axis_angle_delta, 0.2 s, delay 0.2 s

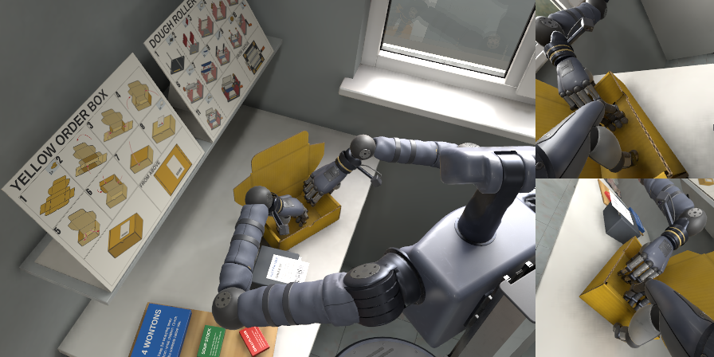R 517 16 32, 24 6 -97, -8 100 4, 35, tips 15 24 124, 21 75 125, 4 74 125, -12 71 122, -28 74 109. L 479 146 18, 6 0 -100, 0 100 0, 50, tips 15 -15 124, 21 -80 125, 4 -79 125, -13 -80 122, -28 -82 109. Base. Camera -261 660 1286, 56 -33 -76, -51 -86 0

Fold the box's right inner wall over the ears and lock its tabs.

right position: 1.7 -0.5 -0.8; rotation: -0.12 -0.97 0.21 15.0; gripper: 2.6; thumb: 0.0 0.6 -0.1; index: -0.1 -0.6 -0.1; middle: 0.0 -0.4 0.0; ring: 0.0 -0.4 0.0; little: 0.0 -0.4 0.0
left position: 0.0 0.5 -2.6; rotation: -0.06 0.99 0.13 0.8; gripper: 5.1; thumb: 0.3 0.0 0.1; index: 0.0 0.1 0.1; middle: 0.0 0.0 0.0; little: 0.0 0.0 0.0
base: 0.0 0.0 0.0
